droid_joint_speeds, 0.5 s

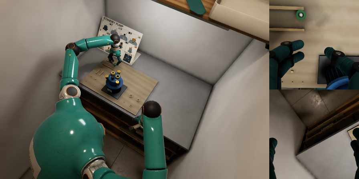R joints -5 140 76 104 -39 104 154, 325 -180 358, 0 0 -100, 0 100 0, 126, tips 0 -75 146, 12 74 147, -12 74 147. L joints 94 96 -64 83 -78 94 -50, 500 494 132, 0 -2 -100, 48 -88 1, 35, tips 0 27 145, 12 -25 147, -12 -25 147. Torso joints 400. Base. Camera 72 -377 1145, 36 45 -82, 87 -49 11

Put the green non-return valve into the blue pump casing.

[0.00, 0.00, 0.00, 0.00, 0.00, 0.00, 0.00, 0.00, 0.000, 0.000, 0.000, 0.000, 0.000, 0.000, 0.000, 0.000, 0.000, -0.13, -0.22, -0.06, -0.54, -0.08, -0.16, 0.86, 0.73, 0.000, 0.000, 0.000, 0.000, 0.000, 0.000, 0.000, 0.000, 0.000, 0.000, 0.000, 0.000, 0.000]
